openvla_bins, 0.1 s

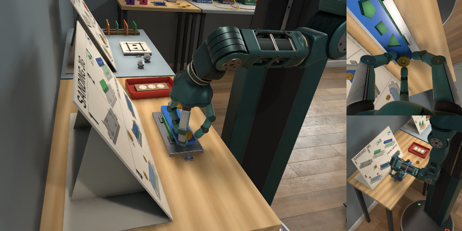R 34 44 674, -8 86 51, 69 41 -60, 40, tips 0 -29 152, 24 14 152, -25 15 152. Base. Camera 432, 9 -86 -51

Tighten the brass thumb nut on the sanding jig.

128 128 128 132 96 110 75 128 128 128 128 128 128 128 128 128 128 128 128
